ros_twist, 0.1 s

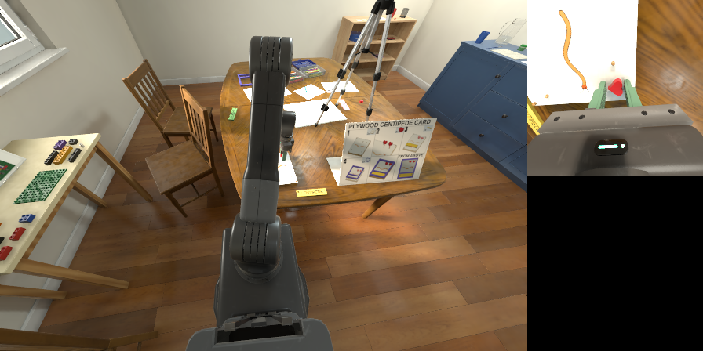R 571 -162 38, 0 0 -100, 100 8 0, 32. Base. Camera -93 -6 725, 61 -5 -79, -8 -100 0

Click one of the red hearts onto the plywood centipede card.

twist: {linear: {x: -0.001, y: -0.001, z: 0.016}, angular: {x: 0.00, y: 0.00, z: 0.00}}
gripper: {position: 0.032}
cmd_vel: {linear: {x: 0.000, y: 0.000}, angular: {z: 0.00}}
